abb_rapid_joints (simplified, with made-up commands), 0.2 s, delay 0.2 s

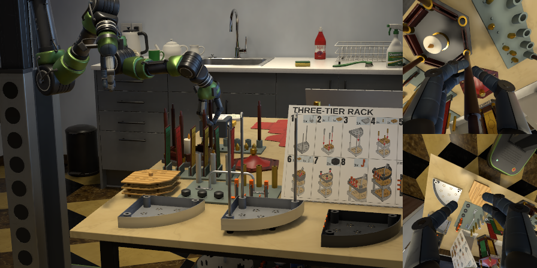R joints 22 3 137 -25 -104 -155, 402 -400 360, 0 0 -100, -49 87 0, 45, tips 0 -31 145, 12 31 147, -12 31 147. L joints -20 9 88 -41 -80 -110, 555 136 144, 5 5 -100, 66 75 7, 2, tips 0 11 144, 12 -10 146, -12 -8 146. Torso joints 780. Base. Camera 1208 -2120 639, -29 93 -22, 96 29 -2
T_ROB_R: MoveAbsJ [22.1,2.6,136.7,-24.6,-104.4,-155.1], v10, fine, tool0;
T_ROB_R: g_MoveTo 44.8;
T_ROB_R: Set_thumb [0.0,-31.4,145.2];
T_ROB_R: Set_index [11.5,30.5,146.7];
T_ROB_R: Set_middle [-11.5,30.5,146.7];
T_ROB_L: MoveAbsJ [-19.7,9.2,87.8,-41.0,-80.4,-110.4], v10, fine, tool0;
T_ROB_L: g_MoveTo 2.4;
T_ROB_L: Set_thumb [0.0,10.6,144.5];
T_ROB_L: Set_index [11.5,-10.2,145.6];
T_ROB_L: Set_middle [-11.5,-7.6,145.9];
Set_torso [780.3];
Set_base [0.0,0.0,0.0];

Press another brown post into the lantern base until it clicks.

T_ROB_R: g_MoveTo 45.1;
T_ROB_R: Set_thumb [0.0,-31.7,145.2];
T_ROB_R: Set_index [11.5,30.2,146.1];
T_ROB_R: Set_middle [-11.5,30.2,146.1];
T_ROB_L: MoveAbsJ [-19.6,9.2,87.2,-40.9,-79.9,-110.1], v20, fine, tool0;
T_ROB_L: g_MoveTo 0.0;
T_ROB_L: Set_thumb [0.0,4.4,142.1];
T_ROB_L: Set_index [11.5,-4.8,143.3];
T_ROB_L: Set_middle [-11.5,-4.9,145.2];
